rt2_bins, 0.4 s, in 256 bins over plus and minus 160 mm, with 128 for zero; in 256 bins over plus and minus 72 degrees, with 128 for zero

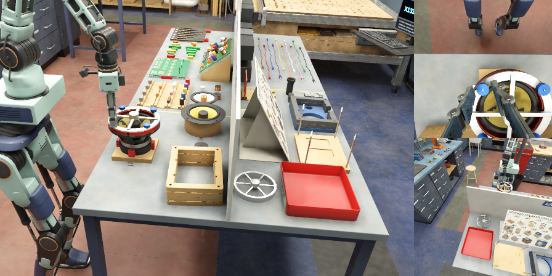R 364 -77 173, 0 0 -100, -26 97 0, 36. Base. Camera 739 -1230 831, -3 85 -53, 100 6 4

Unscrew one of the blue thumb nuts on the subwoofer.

0 129 128 126 128 128 127 188 128 128 128
